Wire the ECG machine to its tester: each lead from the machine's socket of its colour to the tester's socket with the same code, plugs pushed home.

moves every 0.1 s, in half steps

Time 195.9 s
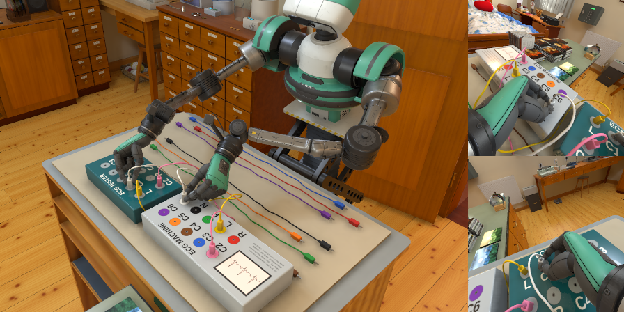C533 R435678487512570430401505488001t516533624i516554625m506545562r490543556l478542551e480658603 L477677468426566484478500598000t517463624i517442626m507455563r490457556l478458551e590650487

R500530491 L489530499
R499530493 L491530500
L494530499
hold
hold
R500516496 L496514500
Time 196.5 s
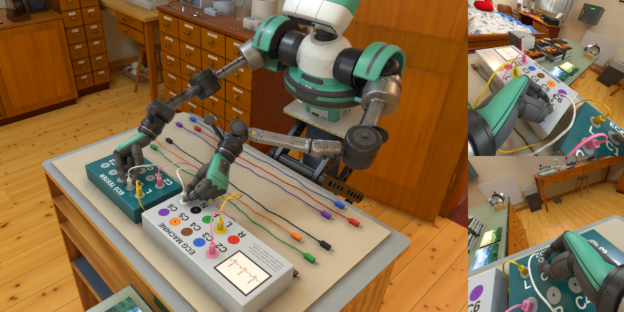C533 R435678487512570430401505488001t516534624i516555625m506545562r490543556l478542551e480657604 L477676468426566484479500598000t517463624i517442626m507455563r490457556l478458551e590650487

R501504498 L497502501
R501498498 L500496500
R502494501 L502492501
R502494501
hold
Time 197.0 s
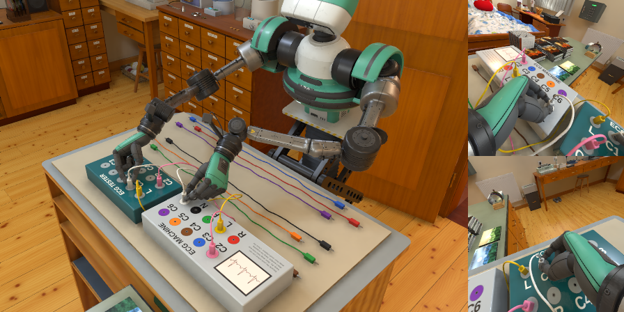C533 R435678487512571431401506488001t514534624i516555625m506545562r490543556l478542551e479657604 L477676468428568485479499598000t515463624i516442625m507455563r490457556l478458551e590649487

hold
R500500500 L501502503
R500504500 L501508503
R499506502t507536483 L502508501
L503508499
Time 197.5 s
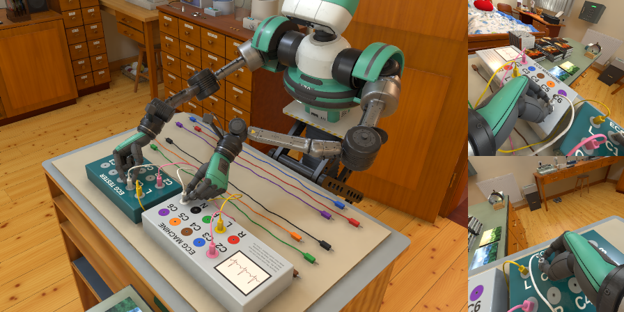C533 R435678487512571431401506488001t515533624i516554625m506545562r490543556l478542551e479657604 L477676468427567485479499598000t515463624i516442625m507455563r490457556l478458551e590649487

hold
R500504500 L502508501
hold
Lt506465482i507535480
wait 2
Rt503519493i504481492 L502504501t502481493i503519492
Rt500501500i500499500 L502500501t499500500i501500500
R500500500t500499500i500501500 L502498501t500501500i500499500
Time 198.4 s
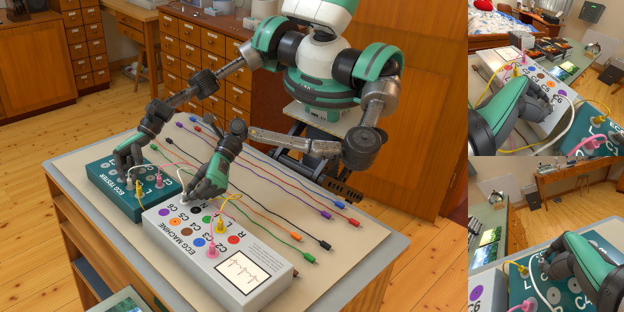C533 R435678487512571431401506488003t515532624i516555626m506545562r490543556l478542551e479657604 L477676468427567485479499598001t515464624i516441626m507455563r490457556l478458551e590650487

R500494500t500499500i500501500 L500492500t500501500i500499500
R503478499t500499499i500502499 L500474500t501502499i500499499
R506462501t501498499i500502499 L499458502t501502499i500498499e496480494
R505468503t500496500i499507500m500499504r500498504l500499503 L499468502t500505500i499496500m500502503r500501504l501502502
Rt500498501r500499504 Lt499504501i499497500m500502505l501503503
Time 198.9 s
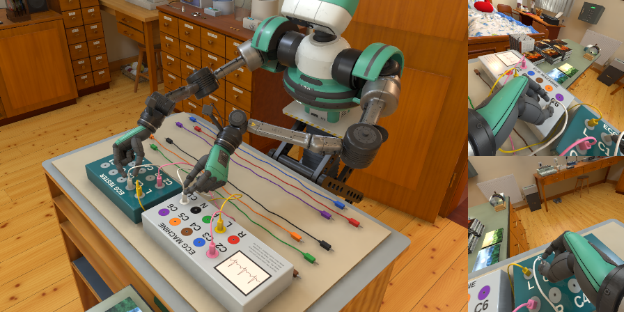C533 R435672487512571431401506488008t515529623i516559625m506544563r490542556l478541551e479655604 L477670468427567485479499598006t516468623i516437625m507456564r490457557l478459552e589647486

R500500500t500500501m500499508r500498507l501498506 L500500500m500501508r500502507l500502505
Rt500502500i500501500l501499503
Rr500500503 Lm500500504r500499503l500500503
Rt500501500m500500502r500500502l500500502 Lm500500502r500500502
R502498501m500500502r500500502 Lm499500502r500500502l501500502
Rm500500502r500500502
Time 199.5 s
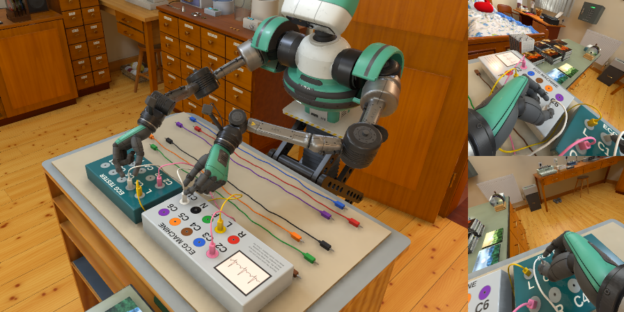C533 R436672487512571431401506488009t515530624i515564625m507543572r490541565l478539558e478655604 L477670468428567485479499598009t515471624i515436625m506457573r490459565l479461558e589647486

R502500501m500500502r500500502l500500502 Lm500499502r500501501l500500502
Lr500501501
Rl501500501 Ll500500501
hold
Lt500495500i500504500
L500500500
Lt500495500i500504500
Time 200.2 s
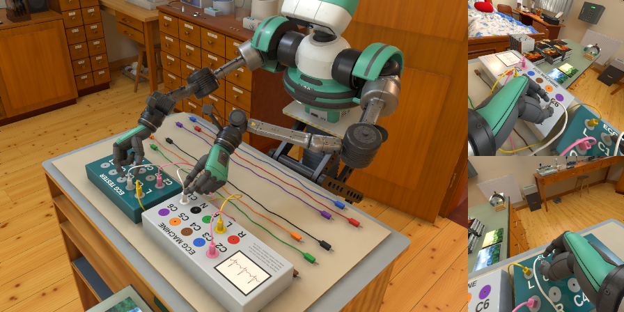C533 R436672488512571431401506488009t515530624i515564625m507543574r490541566l479539559e479656604 L477670468428567485479499598004t515466624i515439625m507456574r490460566l479461560e589647486

Lt500496500i500504500
Lt500496500i501504500
Lt500496500i501505500
Lt500496500i501505500
Lt500496500i500505500
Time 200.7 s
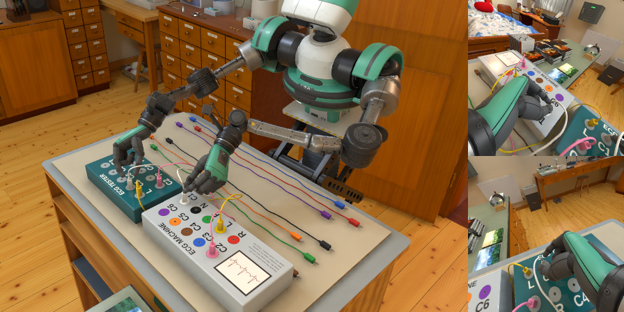C533 R436672488512571431401506488009t515530624i515564625m507543574r490541566l479539559e479656604 L477670468428567485479499598000t515461624i517445626m507456574r490460566l479461560e589647486

Lt500495500i500505500
Lt500495500i501506499
Lt500494500i501506499
L500504500t500494499i501506498
L500508500t500493497i501508497m500500499l500500499
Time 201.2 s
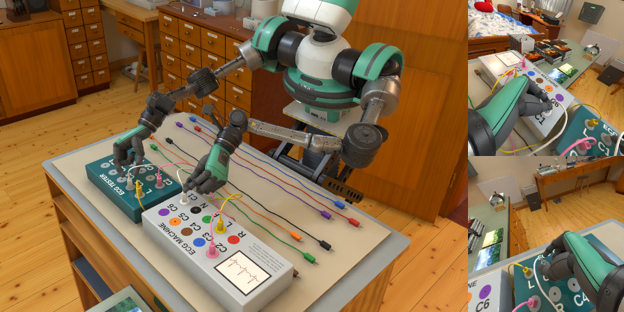C533 R436672488512571431401506488009t515530624i515564625m507543574r490541566l479539559e479656604 L477670468427567485479499598000t516457626i516447626m507456574r490460566l479461560e590647486

L500516500t500487495i502515494m500500497r500500497l501500498
L500524500t500484494i503518493l501500497
L500532500t500489497i502511496m500500497r500500497
L500538504t499490497m500500497r500500497l500500497
L497540507m500500497l500499498
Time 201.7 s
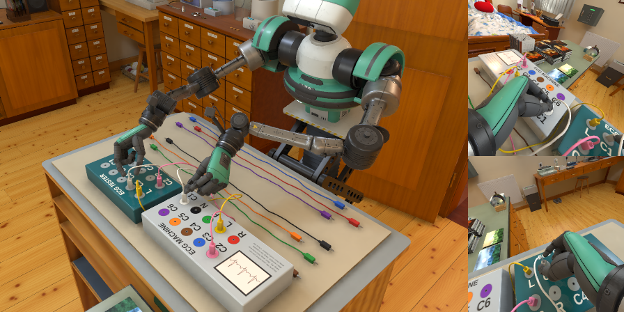C533 R436672488512571431401506488009t515530624i515564625m507543574r490541566l479539559e479656604 L478671468426565484478499598000t516458626i518449626m507456570r490460562l479461556e590648486

L499546506r500499498
L501546503
L501546498
L497544496
R495502496 L493544497
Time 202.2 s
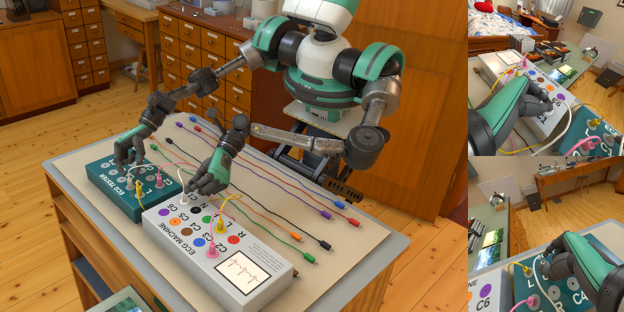C533 R436672488512571431401506488009t515530624i515564625m507543574r490541566l479539559e479656604 L478672468425564484479500598000t516459626i518449625m507456568r490459560l479460555e591649486

L489544499
L490544502
L494544504
hold
hold
hold
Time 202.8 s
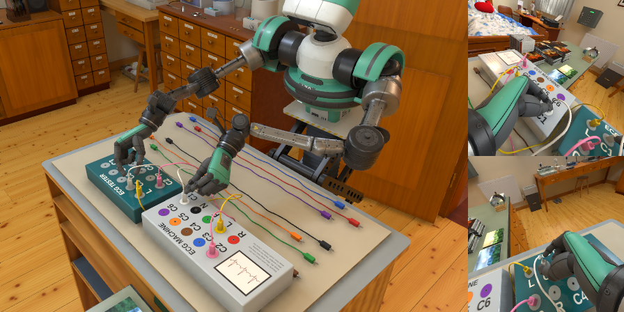C533 R436672488512571431401506488009t515530624i515564625m507543574r490541566l479539559e479656604 L478671468425565483478500598000t516459626i518449625m507456568r490459560l479460555e591649486

L495534502t499490497i500507498r499499500e495498502
L493522501t499499499i499499500m500500503r500500502l500500502
L491508500t499508499i498490500m500500505l500501504
L493496501t499511499i498487500m500500505r500500502l500501504
L499488502i497486500r500500502
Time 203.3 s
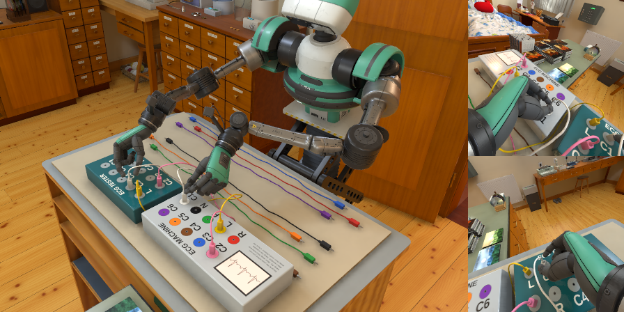C533 R436672488512571431401506488009t515530624i515564625m507543574r490541566l479539559e478656604 L477671469427567485479499598000t515465625i517444625m507456573r490459563l479461558e590648486

L509478500i498489500
L521474503i499497500r500500502
L526474506i500501500r500500502
L518484504
L508492502
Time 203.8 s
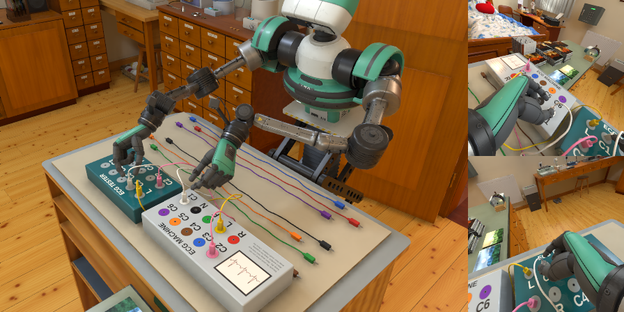C533 R436672488512571431401506488009t515530624i515564625m507543574r490541566l479539559e478655604 L481665469427567485479499598010t515470625i515436625m507456574r490459565l479461559e593646484

hold
hold
hold
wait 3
L500502500
hold
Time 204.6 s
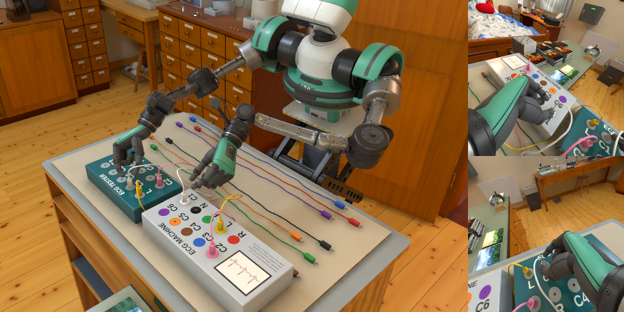C533 R436672487512571431401506488009t515530624i515564625m507543574r490541566l479539559e479655604 L482665469428567485479499598009t515470625i515436625m507456574r490459566l479461559e593646484

hold
hold
Rt500497500i500503500 L523500498498500499500t500503499i500497500
L547500494497502496500e544494483
Rt500497500 L567498490493510481500t500503500e555480478
R502496501 L574494489489518463500
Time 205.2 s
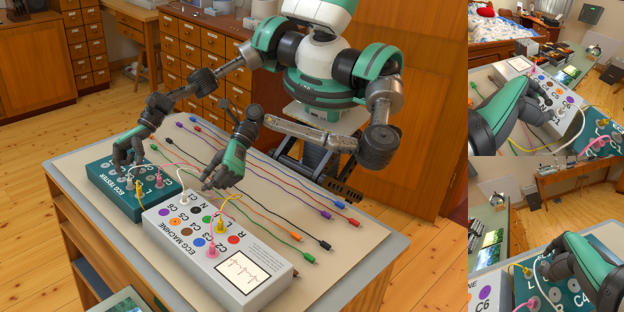C533 R436672487512571431401506488013t515527624i516566625m507543574r490541566l479539559e479655604 L490666468431571485482502598013t515473624i515433625m507456574r490459566l479461559e601644481

R501494503 L571494490487524454500
R499490506 L564496491485524453500
R497480516 L562498492485524453500
R497464530502500501500 L562496492485524453500
R502438546513496506500 L561496494485524453500
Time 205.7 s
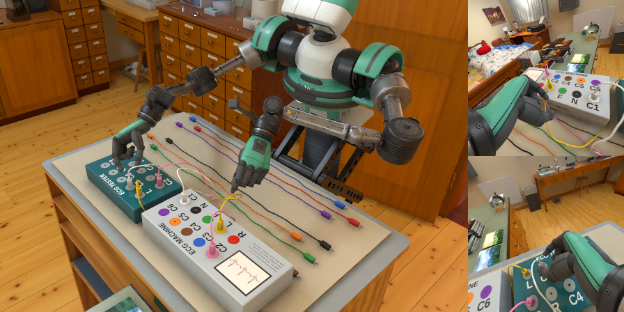C533 R435668491512571431401506488014t515526624i516567625m507543574r490541566l479539559e477654607 L509665466463592486508518598014t515474624i515433625m507456574r490459566l479461559e612637478

R508418557525490512500e474454527 L561498494483524452500e528468493
R515430570536486517500 L561498494483524452500
R523456577542484518500 L562498492485524453500
R521484586544482519500 L563500493485524453500
R515502589546482520500 L563500495485524453500
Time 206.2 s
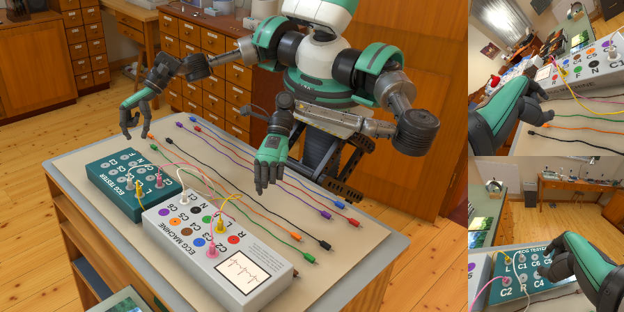C533 R439654511506590457403496477014t515526624i516567625m507543574r490541566l479539559e471645616 L527665463501597477538521590014t515474624i515433625m507456574r490459566l479461559e619630477

R511512592548482521500 L560500496485524453500
R511514592546482520500 L561502494485522453500
R513516593545482522500e493480556 L563502495483524452500
R513516593545482522500e495478556 L563502495485524453500
R513516593548482521500 L555502496487520458500
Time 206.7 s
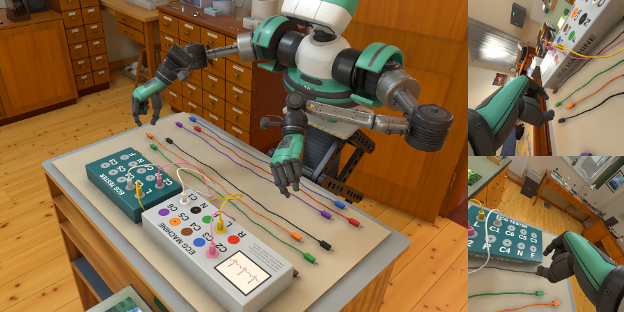C533 R441658536490599496409489459014t515526624i516567625m507543574r490541566l479539559e469640630 L545665461535585460564511577014t515474624i515433625m507456574r490459566l479461559e627627477

R513518593548484521500 L548502497489518463500
R511520592546484520500 L540502495492514471500
R511520592546482520500 L532502498493510481500
R512520595546482520500 L518500500496504489500
R513518593546484520500 L506500501
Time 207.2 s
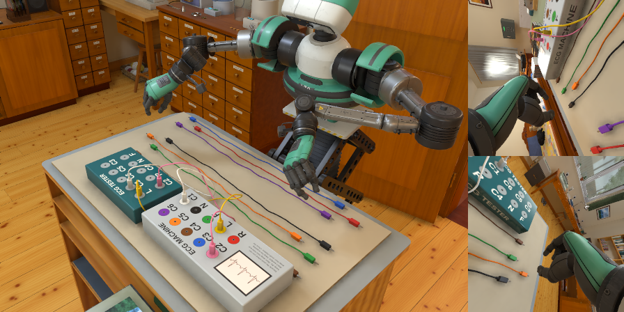C533 R443663562468589532419492441014t515526624i516567625m507543574r490541566l479539559e471637645 L555665460547572449573500568014t515474624i515433625m507456574r490459566l479461559e632626478

R511518583541486517500
R508516571535488515500
R508512557525492512500
R506510543516494508500
R504506524509498504500
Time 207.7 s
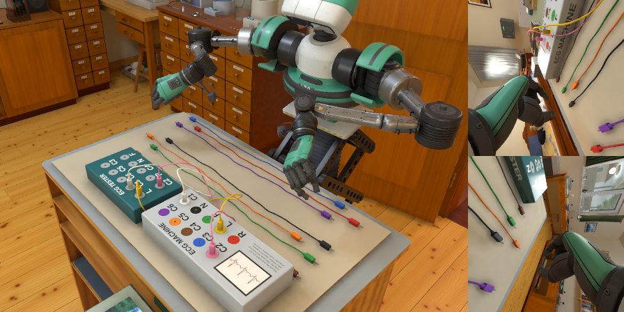C533 R445666581453573550426499433014t515526624i516567625m507543574r490541566l479539559e475634658 L555665460548572450573500569014t515474624i515433625m507456574r490459566l479461559e632626478

hold
R500500500
hold
hold
L502498501
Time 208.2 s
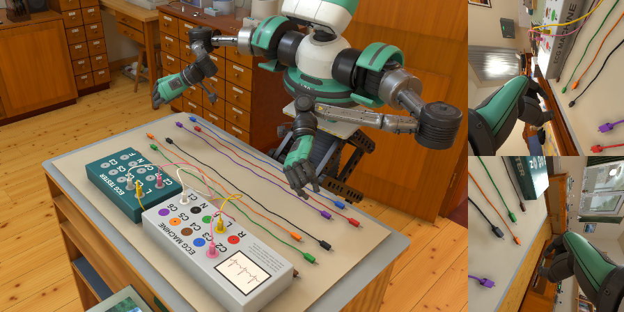C533 R445666582453572552426500433014t515526624i516567625m507543574r490541566l479539559e475634658 L555665460548572450573500569014t515474624i515433625m507456574r490459566l479461559e632626478

R500492500 L502492501
R500478500e504492502 L502478501499500502500e505506504
R502462501e508484502 L500462500e505506509
R504448502e511478501 L502448501e503498512
R504444502e512480499 L504444502e500494513
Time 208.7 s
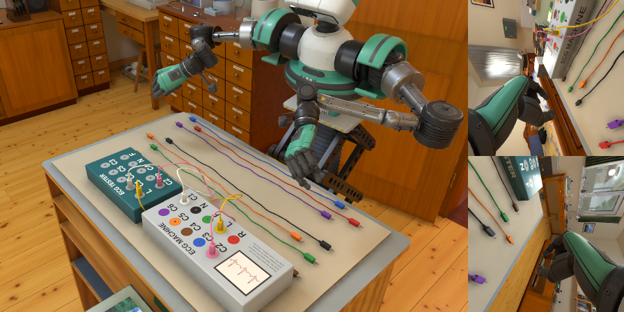C533 R445657582453572551426500433014t515526624i516567625m507543574r490541566l479539559e476631658 L556656461547572449573501569014t515474624i515433625m507456574r490459566l479461559e632626479

R500448500500498500500e512480499 L500448500e499490515
R498456499e512476499 L498454499e498486514
R498462499e510478498 L498460499e498488514
R498462499e510484494 L500464500e498494514
R500470500e512490494 L500472500e497500516
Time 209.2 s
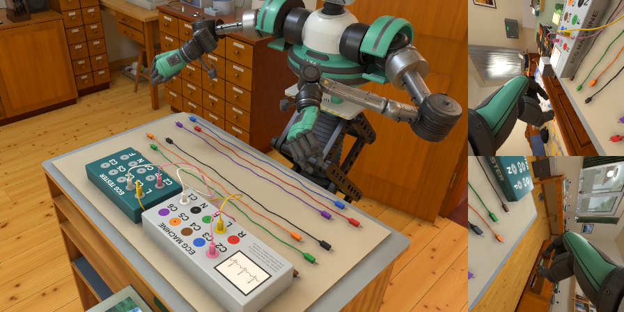C533 R445645582453572551426500432014t515526624i516567625m507543574r490541566l479539559e479626657 L555644461547572450573500569014t515474624i515433625m507456574r490459566l479461559e632624483

Re513498495 L498486499e498510519
R500500500 L498500499e498514513
hold
hold
hold
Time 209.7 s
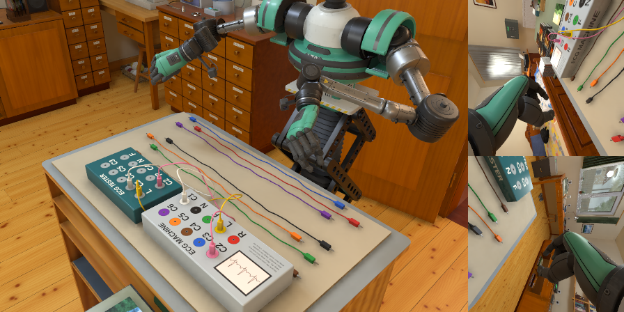C533 R445645582453572551426500432014t515526624i516567625m507543574r490541566l479539559e481626657 L555644460548572450573500569014t515474624i515433625m507456574r490459566l479461559e631626486

R508518506 L509518509
R517544515 L519544516
R527572526 L528572525
R534592532 L535592533
R537604533 L538602536
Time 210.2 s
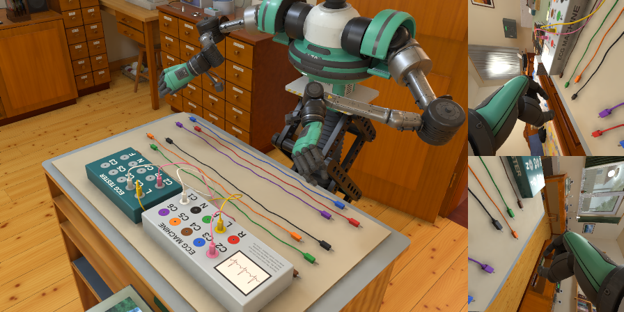C533 R451662587453572551426500432014t515526624i516567625m507543574r490541566l479539559e484626664 L562661466547572449573500569014t515474624i515433625m507456574r490459566l479461559e638629488

R537602533503500499500 L537602533501500498500
R532592531 L534592530
R527578526 L530578526
R522560519 L522558519
R515542514 L515542514e509504504
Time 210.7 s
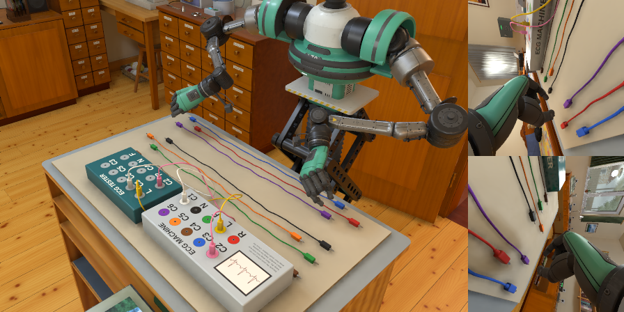C533 R458683594453572552426501432014t515526624i516567625m507543574r490541566l479539559e488629669 L569682473548572449573500568014t515474624i515433625m507456574r490459566l479461559e646635492

R509526509 L509526509
R505512504 L505512504
R502504501
L500500500
R500500500 L500500500
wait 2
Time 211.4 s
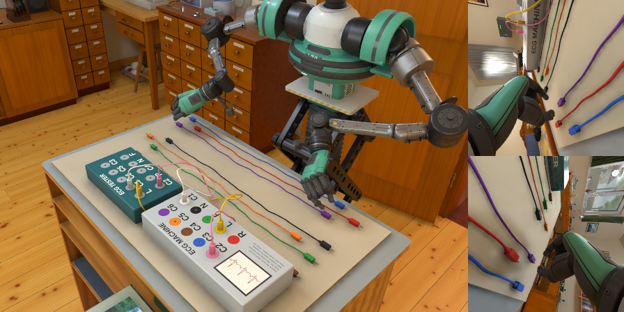C533 R459686595453572552426501432014t515526624i516567625m507543574r490541566l479539559e489630670 L570684474548572449573500568014t515474624i515433625m507456574r490459566l479461559e646635493

hold
hold
L500498500
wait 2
R502508501 L500506500
R502518501497502501500 L500516500
R500526500 L500526500500498500500
R500528500 L501530498
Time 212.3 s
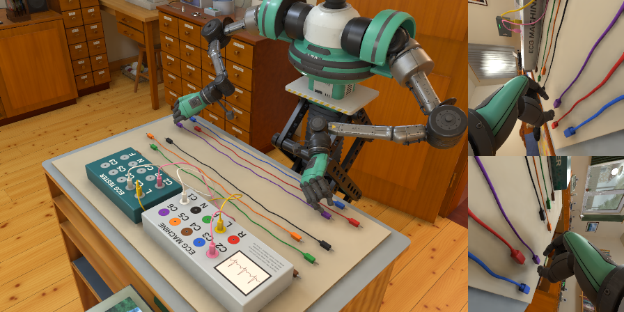C533 R459690595453572551426500433014t515526624i516567625m507543574r490541566l479539559e489631669 L570688474548572450572500569014t515474624i515433625m507456574r490459566l479461559e646636493

R500524500500502500500 L502526501
R500516500 L502518501
R500510500 L500510500501500503500
L500506500
L500502500500500500500
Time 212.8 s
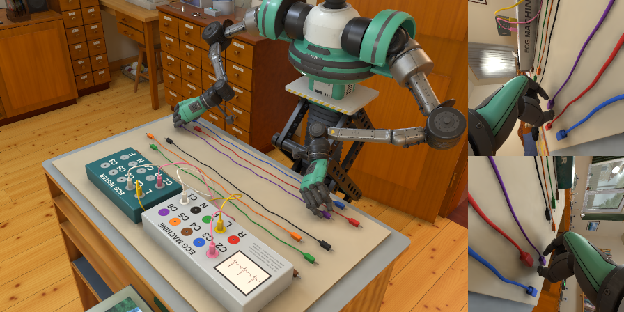C533 R459693595454572552425500434014t515526624i516567625m507543574r490541566l479539559e490634668 L570692474548572450572500569014t515474624i515433625m507456574r490459566l479461559e646638494

R500500500
hold
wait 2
Rt500506500i500495500 Lt500494500i500504500
hold
Ri500495500 Lt500494500i500504500
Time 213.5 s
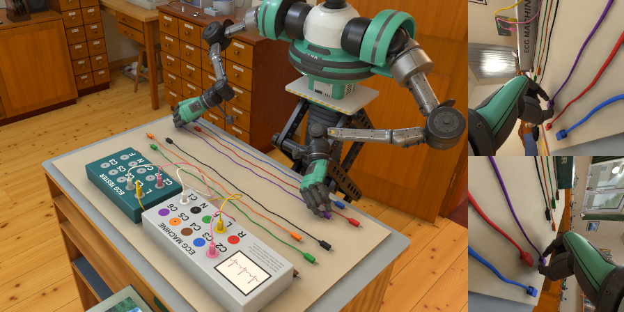C533 R459693595454572552425500434007t515531624i516563626m507543574r490541566l479539559e490634668 L570692474548572450572500569008t515469625i515436625m507456574r490459566l479461559e646638494

Rt500504500i500495500 Lt500495500i500504500
Rt500504500i500495500 Lt500495500i500504500
Rt500504500i501494500 Lt500495500i500504500
Rt500501499i500498499 Lt500499500
Rt501511496i502488495m500500499r500500498l500500499 Lt501490497i501510497m500500499r500500499l500500499
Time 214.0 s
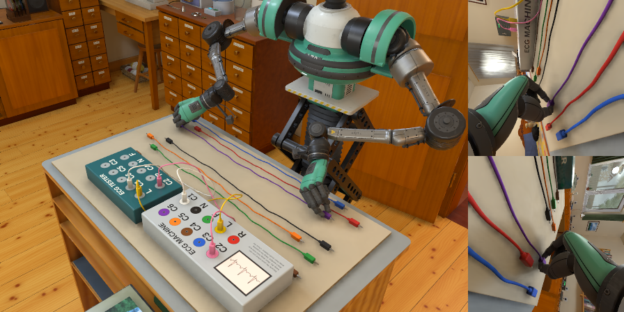C533 R459693595454572552425500434002t515533624i516558626m507543574r490541566l479539559e490634668 L570692474548572450572500569002t515465625i515440626m507456574r490459566l479461559e646638494

Rt502521492i504479491m500500497r500500497l500500497 Lt502480492i503519492m500500497r500500497l501500498
Rt503528488i505474487 Lt503472487i505526487l501500497
Rm500500497r500500497l501500497 Lm500500497r500500497
Ri502474487m500500497r500500497 Li505526488m500500497r500500497l501500497
Rt506525489m500500497l501501498 Lm500500497
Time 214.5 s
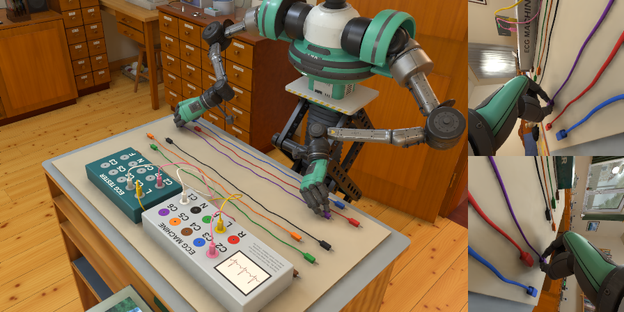C533 R459693595454572552425500434000t513536623i517557625m507543569r490540561l479540555e490634668 L570692474548572450572500569000t515463624i516441625m507456569r491460561l479461555e646638494

Rt507525489m500500497r500500497l500500498 Lm500500497r500500497l500499498
Lt504474488m500500497l500500498
R500486500m500500497r500501497l500500498 L500486500m500500497r499500497l500499498
R501462498498500499500 L500462500501500503500
R492434485491502496500m500500497r500501498l500501498 L483434494506496512500i505527487m500500497r500499498l500499499
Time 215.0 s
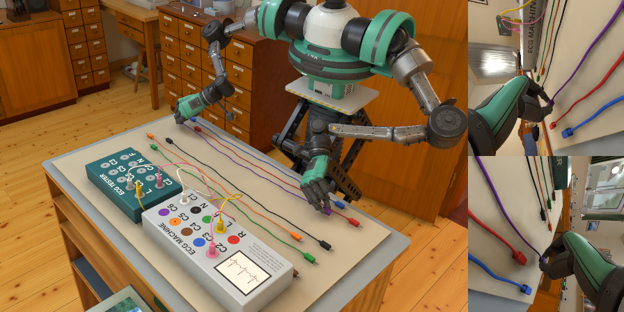C533 R459688595454573551425499434000t515536624i516557625m507543565r490541558l479540552e489632669 L570687474547573451572501569000t515462624i516441625m507456565r490460558l479460552e646637494

R480414459478506491500 L457412484512492521500
R470408437467510486500t505526489m500501498r500501498l500501499e482482482 L432404476518488531500e468482483
R461414424461512484500 L418410472521484539500m500499499r499499499l500499499e458488482
R457418419458514482500 L413416469522484542500
R459424418456514481500 L412422471522484542500
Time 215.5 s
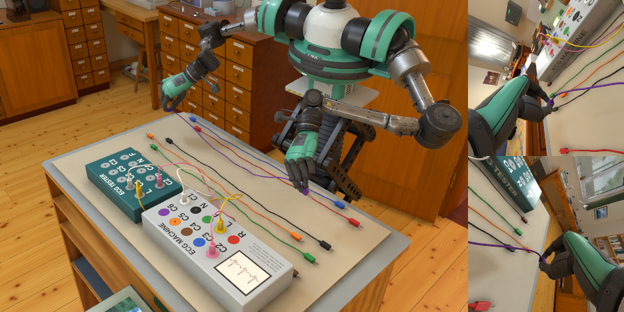C533 R451666576470591528418491444000t515536624i516557625m507544563r490542556l478541551e485630663 L550665467525592470561509579000t515462624i516441625m507455563r490458556l478459551e638633490

R460428412455512483500 L407426473521484544500
R461442406457512484500 L399440476521484544500
R463458398457514484500 L393458477521484544500
R465474392457514484500e496526420 L387474481521484544500
R466484390456512485500e500522422 L385484485521484544500
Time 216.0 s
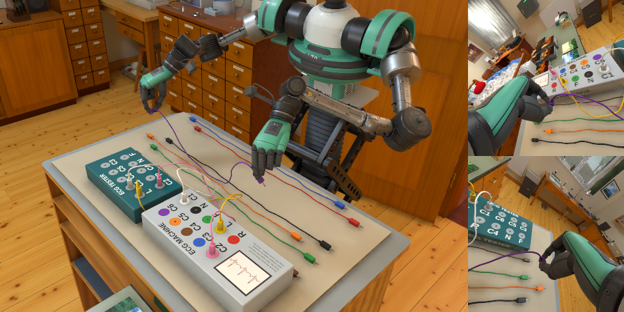C533 R442655548488599493410486459000t515536624i516557625m507544563r490542556l478541551e482637644 L520653462490599491543512589000t515462624i516441625m507455563r490458556l478459551e619636490

R468488391456512485500e504522422 L384486486521484544500
R468492391457514484500e508522419 L384490488521484544500
R469490390457514484500e512514419 L384488488520484545500
R469490390456514485500e515510418 L384490486520484545500
R469492390456514485500e519504420 L384490486521484544500
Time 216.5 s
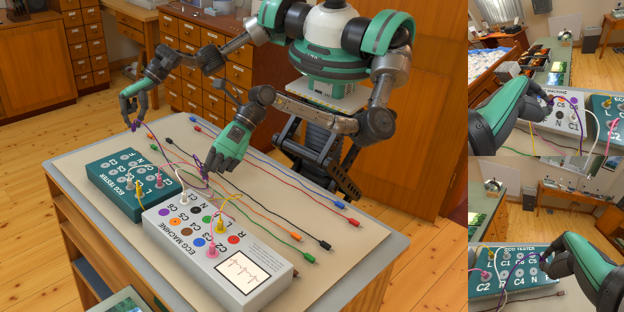C533 R434651517500590456404488476000t515536624i516557625m507544563r490542556l478541551e484641622 L487649459453588507526507596000t515462624i516441625m507455563r490458556l478459551e598638496

R469508394456514485500 L388506488521484544500
R469528398459514484500 L392526488519482543500
R477558424466512488500 L418554490515486534500
R486576460478508494500 L455574492509492522500
R493580488 L485580495504496511500e495518515
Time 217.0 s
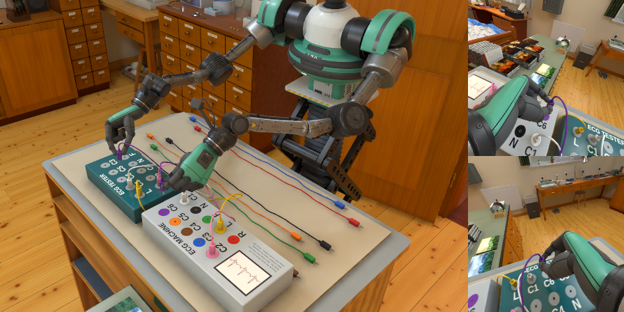C533 R428663496505574433401495487000t515536624i516557625m507544563r490542556l478541551e491643606 L466660457429569512515497599000t515462624i516441625m507455563r490458556l478459551e583638506

R496562498497502501500 L496564498
R500542500 L501542498
R499522502 L500524500
R499510502 L500512500
R499506502
